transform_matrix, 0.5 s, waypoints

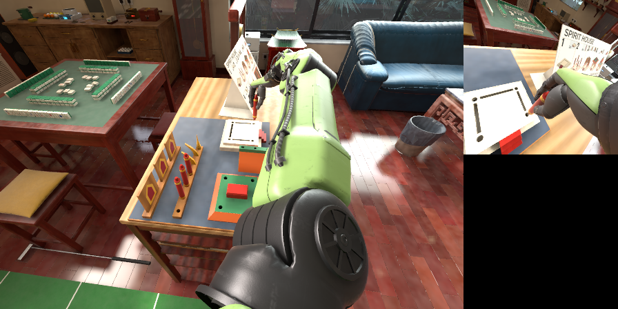R 341 -768 144, 4 13 -99, 89 -46 -3, 11, tips 15 33 125, 24 58 126, 6 59 125, -10 41 60. Base. Head -62 46. Camera 72 -71 608, 34 -61 -72, -88 -48 -1
matrix: 0.462 0.886 0.040 0.341 0.876 -0.463 0.132 -0.768 0.135 -0.026 -0.990 0.144; gripper: 0.011; thumb: 0.015 0.033 0.125; index: 0.024 0.058 0.126; middle: 0.006 0.059 0.125; ring: -0.010 0.041 0.060
base: 0.000 0.000 0.000
head: -1.073 0.804

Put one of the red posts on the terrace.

matrix: 0.461 0.886 0.041 0.341 0.877 -0.462 0.130 -0.768 0.134 -0.024 -0.991 0.131; gripper: 0.000; thumb: 0.016 0.039 0.123; index: 0.023 0.054 0.125; middle: 0.006 0.057 0.124; ring: -0.010 0.041 0.061
head: -1.069 0.804
